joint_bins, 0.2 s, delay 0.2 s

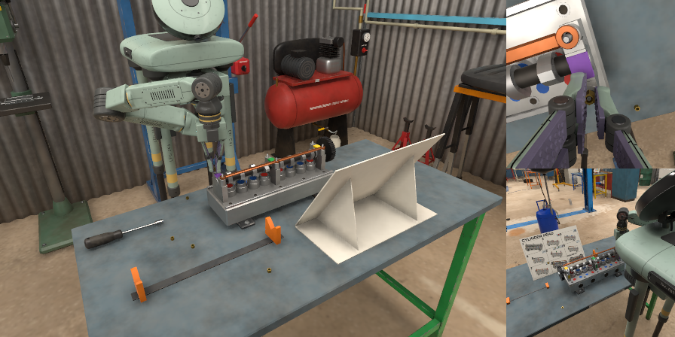R joints 93 110 -59 129 -54 100 -118, 507 -109 175, 0 0 -100, -31 -95 0, 7. Torso joints 602. Base. Camera 1372 -467 652, -77 44 -47, 51 86 -3

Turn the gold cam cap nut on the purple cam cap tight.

128 127 128 128 129 128 215 14 128 128 128 128
